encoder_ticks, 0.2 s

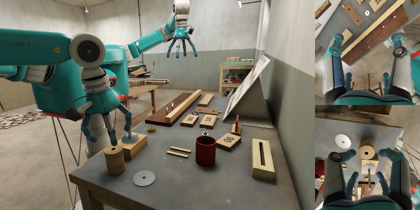R joints 71 88 -64 122 106 -78 -87, 375 -319 119, -1 18 -98, -73 67 13, 72, tips 0 -43 123, 42 0 123, 0 42 123, -42 0 123. L joints 103 67 -67 102 -65 104 -29, 420 241 291, -1 1 -100, 0 -100 -1, 126, tips 0 73 123, 73 0 123, 0 -73 123, -73 0 123. Torso joints 418. Base. Camera 660 -649 319, -38 87 -30, 92 39 -5
2855,3050,1316,3440,3249,1163,1057,72,0,-43,123,42,0,123,0,42,123,-42,0,123,3221,2813,1282,3207,1304,3235,1720,126,0,73,123,73,0,123,0,-73,123,-73,0,123,418,0,0,2048

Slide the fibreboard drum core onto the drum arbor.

2846,3048,1312,3439,3241,1172,1054,70,0,-42,123,40,0,123,0,40,123,-40,0,123,3222,2812,1281,3206,1304,3235,1720,126,0,73,123,73,0,123,0,-73,123,-73,0,123,418,0,0,2048
